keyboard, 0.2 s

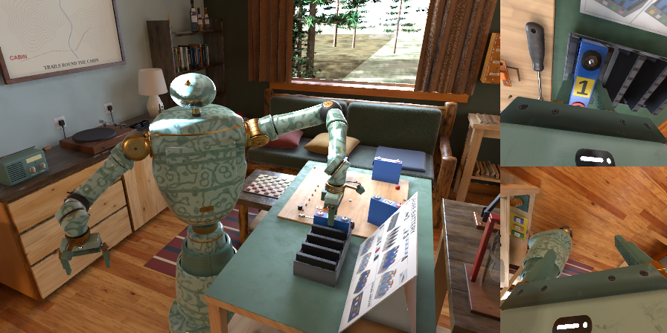R -554 752 875, -3 100 9, -97 0 -26, 110. L 289 691 1041, 0 100 0, -44 -1 -90, 36. Base. Camera 802, -1 41 91, 100 2 0

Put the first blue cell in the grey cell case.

L> f3 x10
